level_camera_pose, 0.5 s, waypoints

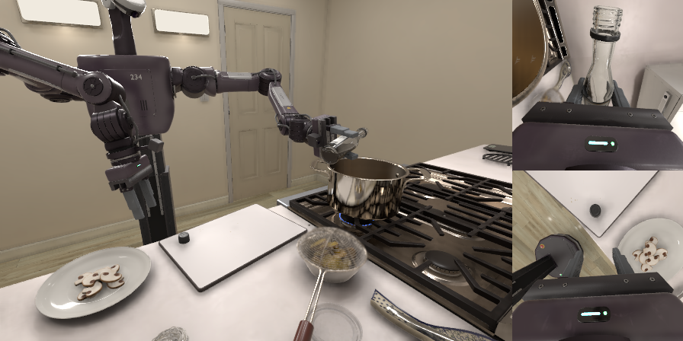R -279 283 570, 21 98 -3, -6 -2 -100, 55. L 229 144 609, 46 5 -89, -13 -98 -12, 45. Camera 384, -1 32 95, 100 2 0
R430571393521598497494498400055 L557536402546505411487402488045

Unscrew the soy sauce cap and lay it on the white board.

R411565394520598498494499400055 L557536402545498411502400503036
